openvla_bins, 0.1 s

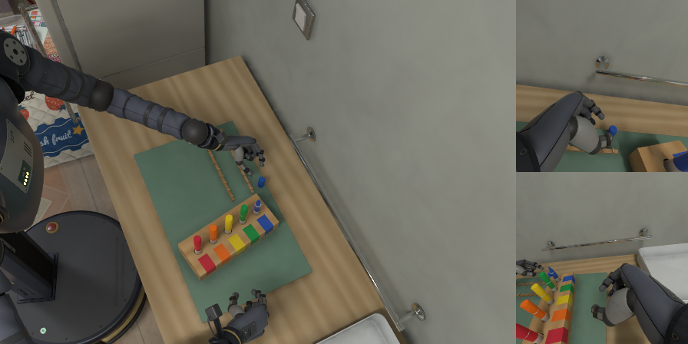R -30 295 1113, -20 -30 93, 98 -13 16, 17, tips 15 25 124, 15 69 126, 7 44 74, -10 40 66, -22 39 60. L -7 -13 1388, 43 80 42, -72 58 -38, 16, tips 15 -25 124, 15 -69 125, 7 -43 74, -10 -40 66, -21 -39 60. Base. Camera 1302, 9 -46 -88

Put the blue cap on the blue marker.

128 128 128 128 128 128 44 128 128 128 128 128 128 128 128 128 128 128 128 128 128 128 129 131 130 128 128 128 44 128 128 128 128 128 128 128 128 128 128 128 128 128 128 128 128 128 128
